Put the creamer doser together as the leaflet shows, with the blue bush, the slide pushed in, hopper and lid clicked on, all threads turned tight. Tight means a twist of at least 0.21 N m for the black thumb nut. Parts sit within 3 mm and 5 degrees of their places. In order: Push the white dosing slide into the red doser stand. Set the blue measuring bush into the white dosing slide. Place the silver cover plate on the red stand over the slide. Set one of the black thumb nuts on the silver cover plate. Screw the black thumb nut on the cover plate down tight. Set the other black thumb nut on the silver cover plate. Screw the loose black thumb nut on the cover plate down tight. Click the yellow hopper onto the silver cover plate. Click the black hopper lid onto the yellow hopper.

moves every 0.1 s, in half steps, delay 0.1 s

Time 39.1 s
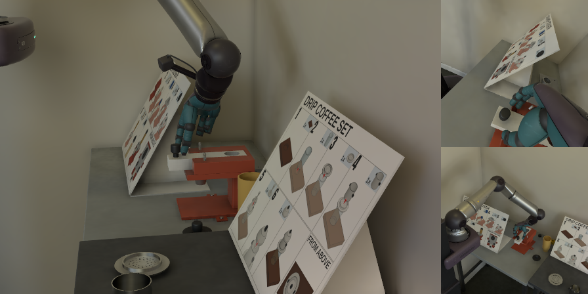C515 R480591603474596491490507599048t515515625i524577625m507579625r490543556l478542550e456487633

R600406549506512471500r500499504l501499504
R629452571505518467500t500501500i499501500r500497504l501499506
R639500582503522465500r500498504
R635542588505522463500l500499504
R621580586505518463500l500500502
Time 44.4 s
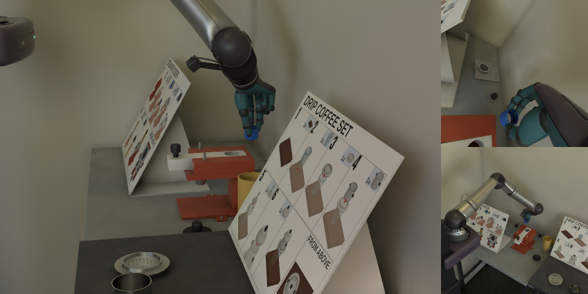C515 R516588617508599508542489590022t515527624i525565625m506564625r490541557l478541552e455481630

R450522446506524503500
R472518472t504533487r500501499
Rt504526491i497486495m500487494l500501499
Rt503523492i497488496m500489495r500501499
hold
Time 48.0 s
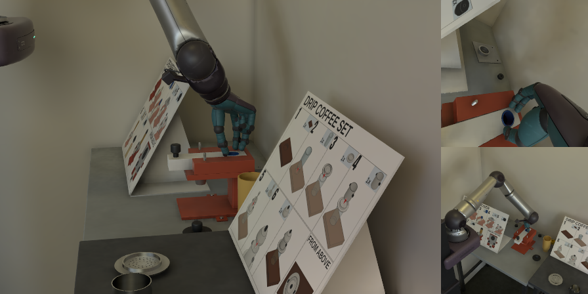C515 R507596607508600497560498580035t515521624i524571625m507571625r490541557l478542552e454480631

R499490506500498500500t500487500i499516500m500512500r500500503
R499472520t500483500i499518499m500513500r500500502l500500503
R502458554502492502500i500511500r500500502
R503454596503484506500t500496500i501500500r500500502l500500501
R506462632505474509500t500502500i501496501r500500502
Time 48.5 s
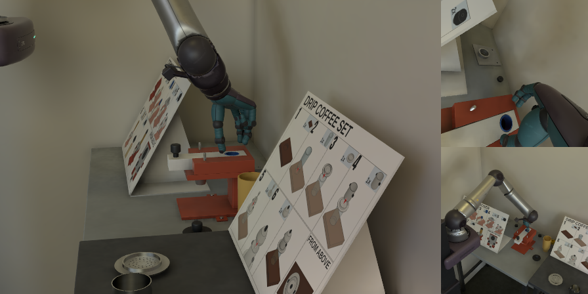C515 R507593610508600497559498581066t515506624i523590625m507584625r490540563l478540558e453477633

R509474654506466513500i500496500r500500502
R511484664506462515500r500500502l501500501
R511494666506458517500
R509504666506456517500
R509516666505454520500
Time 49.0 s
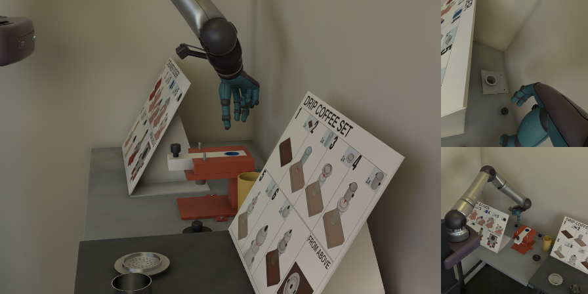C515 R509588640499600501539499592062t515508624i524585625m507585625r490540566l479540559e450475647

R509532664505454520500
R508552656502456518500l500499500
R505580635502458516500
R501608605502462514500
R495618567502470512500
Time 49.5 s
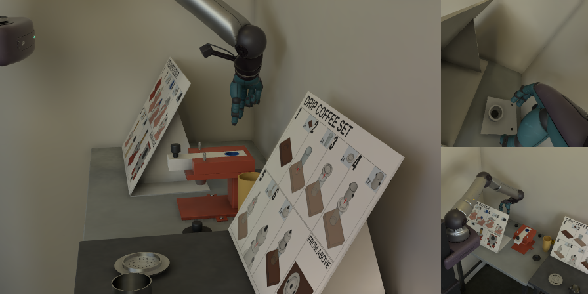C515 R511596673485599501508500600062t515508624i524585625m507585625r490540566l479539560e450492656

R493608535501482508500
R492578515501490504500
R494544503
hold
R498504498
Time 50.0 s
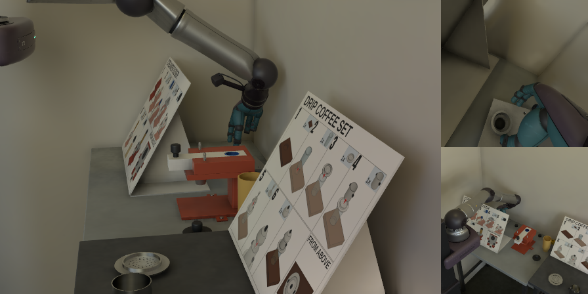C515 R510615682479598498494501600062t515508624i524585625m507585625r490540566l479539560e452518652

hold
hold
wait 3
R497496496
hold
hold
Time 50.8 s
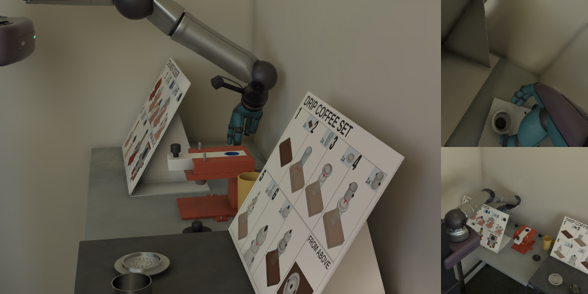C515 R510616682479598498494500600062t515508624i524585625m507585625r490540566l479539560e452519652

hold
R494518497
R489540495
R485556494
R487554494
R489538495
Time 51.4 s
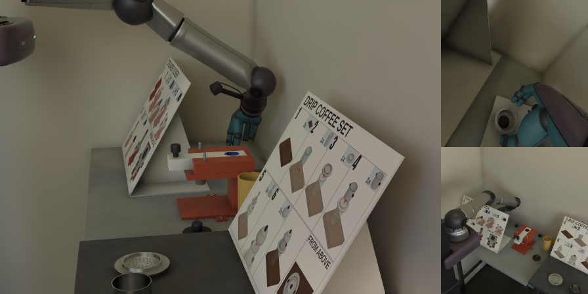C515 R509621682479598498494500600062t515508624i524585625m507585625r490540566l479539560e451523650

hold
hold
hold
hold
Rt500506500i500494500m500495500
hold
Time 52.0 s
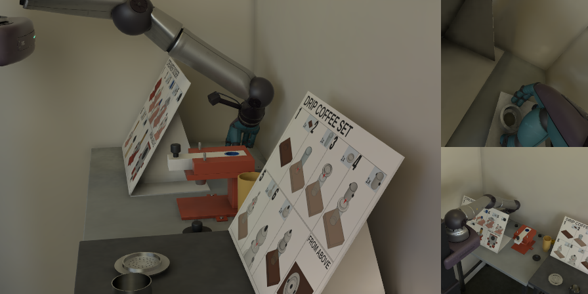C515 R508626681479598499494500600062t515508624i524585625m507585625r490540566l479539560e450527649

Rt500506500i500494500
Rt500504500i500495500m500495500
Rt500504500i500495500
Ri500495500m499496500
Rt500499500i500501500m499496500
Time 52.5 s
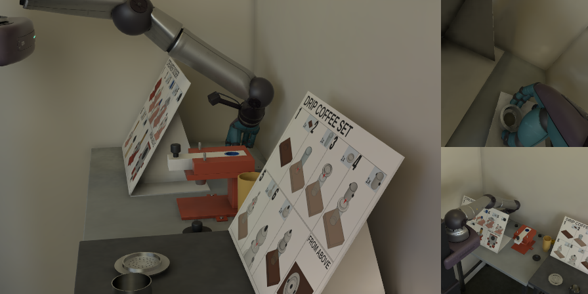C515 R508626681479598499494500600048t515515624i524577625m507579625r490540566l479539560e450527649

Rm500496500
Rm500499500
Rt501516498i499492499m500494499r500500499l500501499
Rt502532493i499484498m499487497r500500497l501500497
Rt504542486i498478495m499480494l501500497
R498488498r500500497l501500497
R496466501500502502500t504541485i497478494m499479493r500500497l501500497
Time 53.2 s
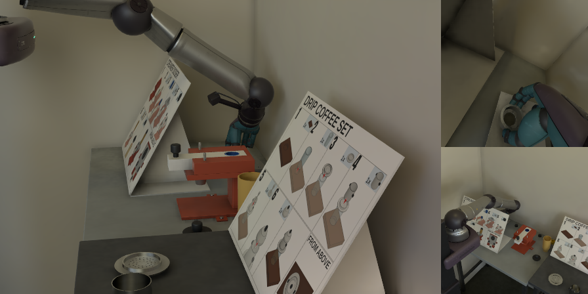C515 R508626681479598499494500600042t515518624i524575625m506576625r490540564l479539557e450527649

R494430499501512508500r500500497
R489392495500530512500i498477494m500478493r500500497l500500498
R488366484500550514500
R490356471499568508500r500501497l500501498
R492360455496578503500
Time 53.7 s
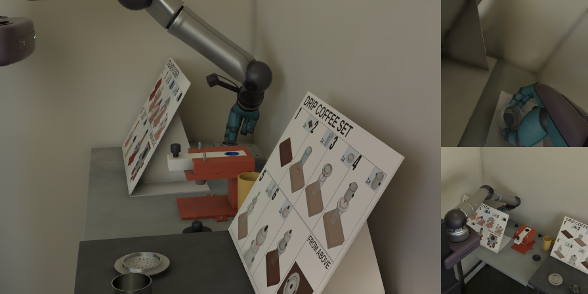C515 R507612681474597502507500600042t515519624i524575625m506576625r490540560l479539554e451510655

R494368442495584497500e464320517
R495378432495586495500r500501499l500501499
R495390424497588492500
R497402418497588492500
R496412414499588490500r499501499l500501499
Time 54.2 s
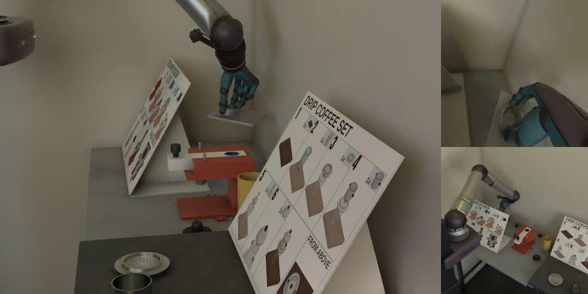C515 R507586670480597514561501579042t515519624i525575625m507576625r490541557l479541552e444474659

R498418411499588490500
R497426409501588492500
R497432409501588492500r500502499e446434505
R497440408503588492500e449448513
R497446408503588492500e452460519
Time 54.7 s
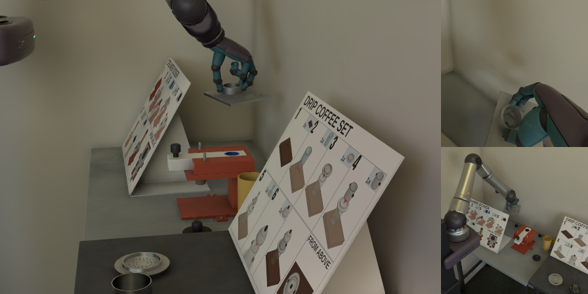C515 R508570653498598521596496528042t515519624i525575625m507576625r490542556l478542551e433454658

R497452406505590493500e458468520
R497458406505590495500e465478523
R497464406507590495500e471488524
R497474404508588497500
R494484402508588497500
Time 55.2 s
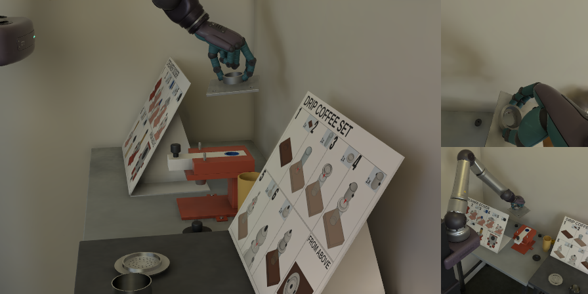C515 R508561635516597520594492466042t515518624i525575625m507576625r490543556l478542551e425447662

R494498402508588499500
R494514402506590501500
R493538410506590503500
R493564422507590505500
R494590442505588509500
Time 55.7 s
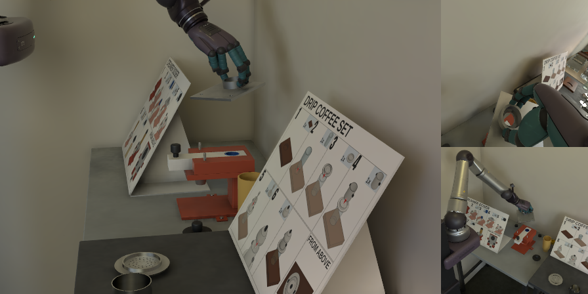C515 R508561615527596512556495417042t515518624i525575625m507576625r490543556l478542551e426450664

R493610465504586512500e568600507
R492616483502576514500t505541484e565604501
R489604495502556512500
R490578499501536510500
R492544501
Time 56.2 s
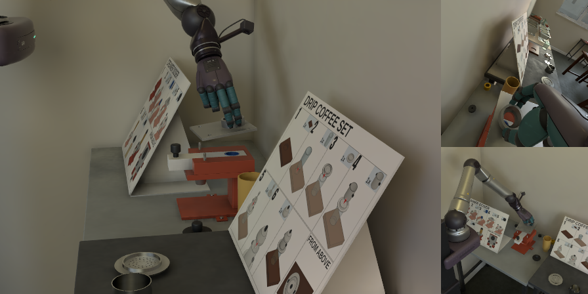C515 R506582607523597500503500400042t515519624i525575625m507576625r490543556l478542551e438468666

hold
R498504498
hold
hold
R503498495501498510500
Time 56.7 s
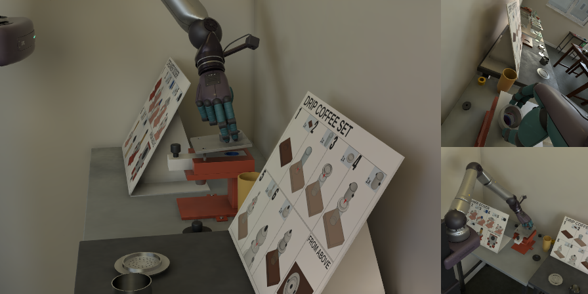C515 R506588607521598499495500400042t516519624i525575625m507576625r490543556l478542551e441473666

R506500497500498516500
R506502497500498516500
R502506498
R500506498
R498508498
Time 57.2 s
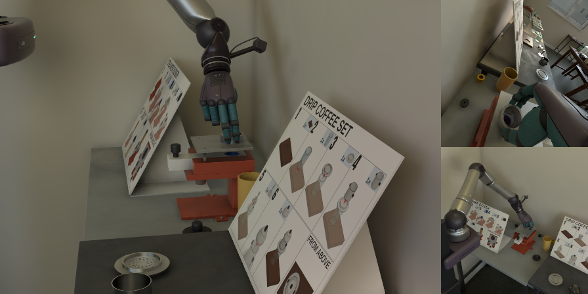C515 R506589607513599499496500400042t516519624i525575625m507576625r490543556l478542551e443474662

R498508498
R498510498
R498514498
R498516498
R498516498
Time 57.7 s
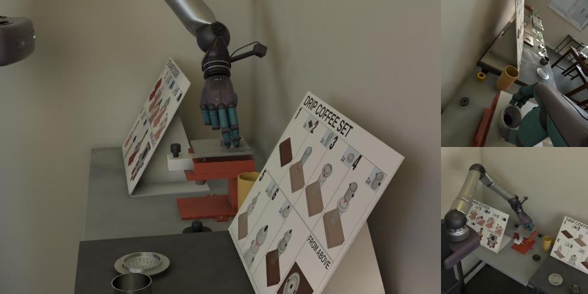C515 R506591607513599499496500400042t516519624i525575625m507576625r490543556l478542551e443476662

R500514498
R498510498
hold
R498500498
hold
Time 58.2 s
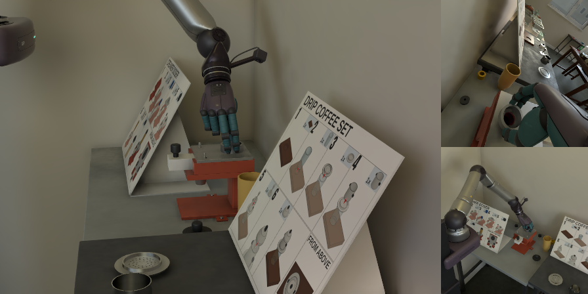C515 R506594607513599499496500400042t516519624i525575625m507576625r490543556l478542551e444478662

hold
Rt502522495i498488498m499489497
Rt499500500i500499500m500499500
Rt500498500i500502500m500502500
R498500498t500497500i500504500m500504500
Rt500493500i500508500m500508500r500499502l500499501
Ri499507500m500506500r500496504l501497503
Rt500497500i499502500m500501500r500499505l501498505
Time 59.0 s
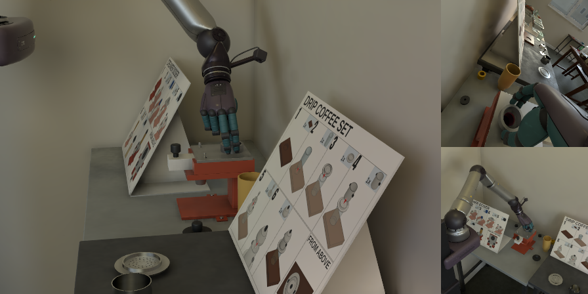C515 R506594607513599499496500400052t515513624i525580625m507581626r490543556l478542551e444478662

Rt500501500r500499503
R498482500502496498500t500502500r500501504l500500502
R497456505501490496500l500500503
R493418511499470494500t500501500r500501503
R492384517497444492500r500500502l500500503
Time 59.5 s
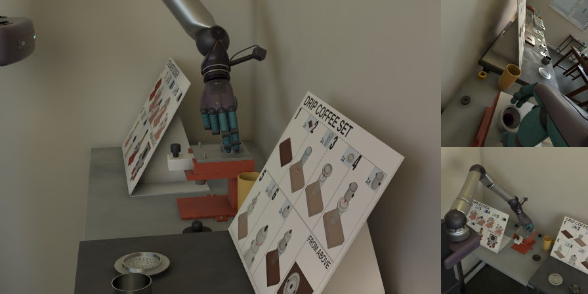C515 R506592607514599500498500400055t515511624i524582625m507582626r490541563l478539556e443476663

R495362519491420495500
R498356512486406502500r500499501
R506362501481402511500r500499501
R519370489478402515500
R533402479478406515500r500499501
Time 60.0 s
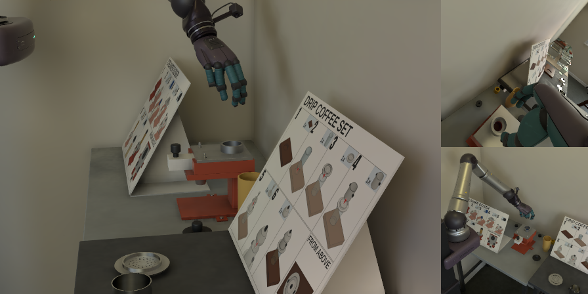C515 R506566611514599501548494412055t515512624i524582625m507582626r490541565l478539559e430454663

R550446469478414515500
R558500466478416513500
R561548463476412514500
R556580464475406512500
R548598467475400512500e576568409
